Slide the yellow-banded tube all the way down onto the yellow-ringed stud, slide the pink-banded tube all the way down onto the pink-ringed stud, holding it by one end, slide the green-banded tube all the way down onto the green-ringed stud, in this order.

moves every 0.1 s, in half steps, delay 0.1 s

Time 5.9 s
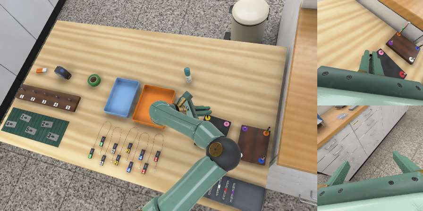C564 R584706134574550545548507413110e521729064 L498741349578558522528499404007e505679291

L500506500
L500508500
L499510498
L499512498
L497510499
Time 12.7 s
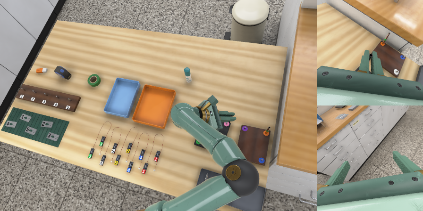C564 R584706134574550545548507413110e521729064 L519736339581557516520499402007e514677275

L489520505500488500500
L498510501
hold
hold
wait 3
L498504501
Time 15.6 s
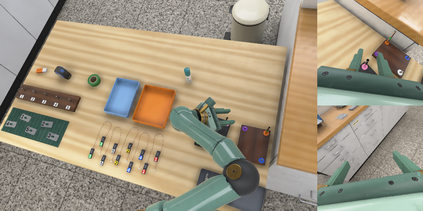C564 R584706134574550545548507413110e521729064 L519737340580557518523499403036e514679276

L583478465500536500500
L587498465500534500500
L582504467500532500500e513518485
L565510473500526500500
L544518481500520500500
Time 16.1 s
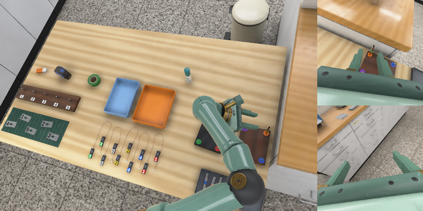C564 R584706134574550545548507413110e521729064 L541733331582557493491499400036e516677270

L522516490500512500500
L506508495
hold
hold
hold
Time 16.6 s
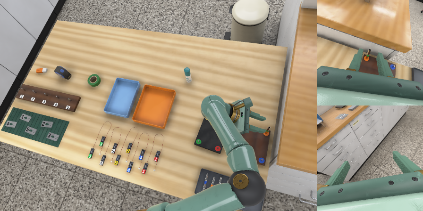C564 R584706134574550545548507413110e521729064 L545736329581557487484499401036e517680270

hold
hold
L498498501
hold
L498498501
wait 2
L513514498
L527530496500500500494
L532534493
L528530493500500500492
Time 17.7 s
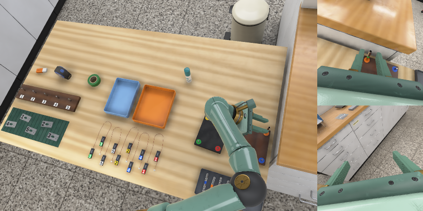C564 R584706134574550545548507413110e521729064 L549740328581558487484499401030e518683269

L520522495
L513514498
hold
L500500500
L499498498502500499478
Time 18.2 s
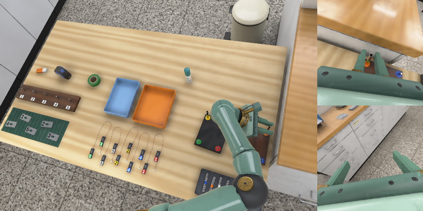C564 R584706134574550545548507413110e521729064 L553745328581558487484499401022e519687268

hold
L498500501
L498500501
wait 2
L500492500
L500484500
L498476501
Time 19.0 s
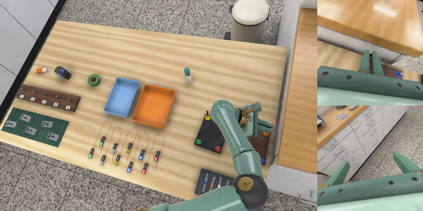C564 R584706134574550545548507413110e521729064 L553744328581557487484500401007e520687268

L496468500
L481460498500498500500
L463458496500494500500
L437470494500492500500
L412484493500490500500
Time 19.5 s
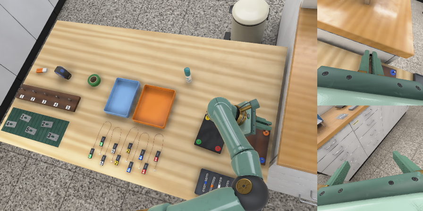C564 R584706134574550545548507413110e521729064 L550737328581558488486500401007e518680266

L401494492498490501500e486480518
L400498490498490501500
L401500492500490500500
L398500491500490500500
L398500491498490501500
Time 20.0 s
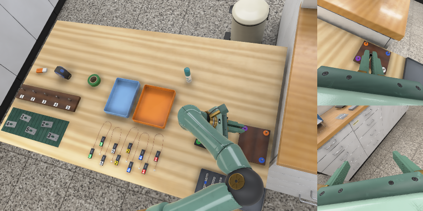C564 R584706134574550545548507413110e521729064 L526733326582557496496500400007e514674271

L398500491498490501500
L398500491500490500500
L401504492500490500500e465498557
L418514495498490501500e466506554
L438524496498492501500e465504548
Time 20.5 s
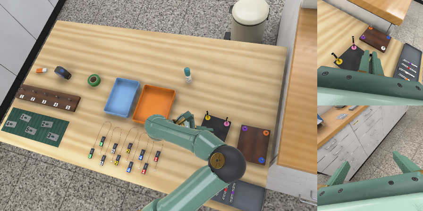C564 R584706134574550545548507413110e521729064 L496734323582557506507500400007e505669284

L462526498500494500500e473504535
L481524498e488510521
Le502512508
L497504499
hold
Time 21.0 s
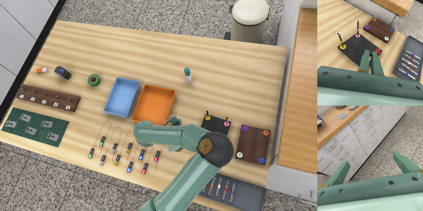C564 R584705134574550545548507413110e521729064 L488739323582557509511499401007e500671292

hold
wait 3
L500498500
hold
hold
hold
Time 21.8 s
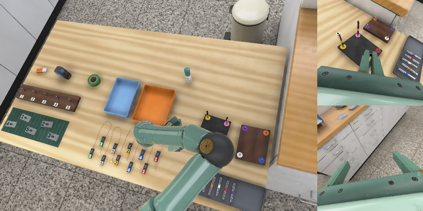C564 R584706134574550545548507413110e521729064 L488739323582557509511499401007e500672292

L500502500
L500506500
L500508500
L500508500
L500508500
L497508499
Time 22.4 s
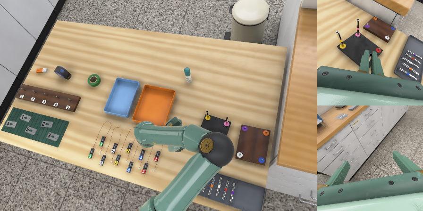C564 R584706134574550545548507413110e521729064 L488741323582557509511500401007e500673293

L497510499
L500512500
L500510500
L500508500
L498506501
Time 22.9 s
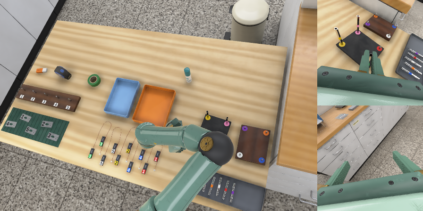C564 R584706134574550545548507413110e521729064 L488744323582557509511499401007e500675294

hold
hold
L499500498
hold
L499500498500500500517
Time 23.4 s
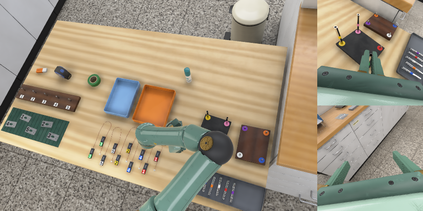C564 R584706134574550545548507413110e521729064 L488745323582557509511500401007e500675295

hold
hold
hold
L501488502500500500506
L505470502
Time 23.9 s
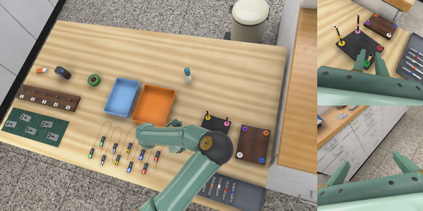C564 R584706134574550545548507413110e521729064 L488745323582557509511500401030e500675295

L507454501498500505500
L509448500498500514500
L511448499498500523513
L512452501498500528500
L512456501496500529511
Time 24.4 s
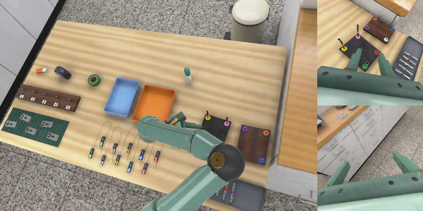C564 R584706134574550545548507413110e521729064 L490734323575565508512499401043e505669284

L513458500495500531500
L512462501498500528506
L509470500498500523500
L504480500498500514500
L503490501
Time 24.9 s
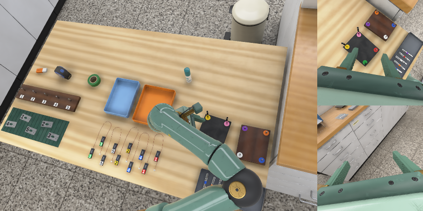C564 R584706134574550545548507413110e521729064 L493723323554584506512500401060e513671269

hold
L500500500500500500500
hold
hold
hold
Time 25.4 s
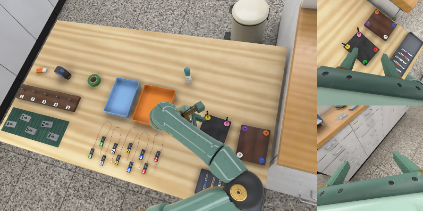C564 R584706134574550545548507413110e521729064 L493722323553585506512500401060e514671267

hold
hold
hold
hold
hold
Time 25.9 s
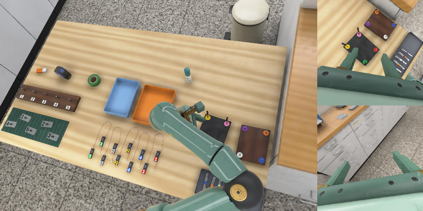C564 R584706134574550545548507413110e521729064 L493722323553585506512500401060e514671268

hold
hold
hold
hold
hold
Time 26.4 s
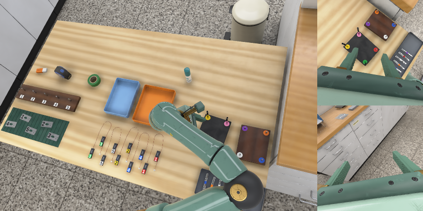C564 R584706134574550545548507413110e521729064 L493722323553585506512500401060e514671268

done
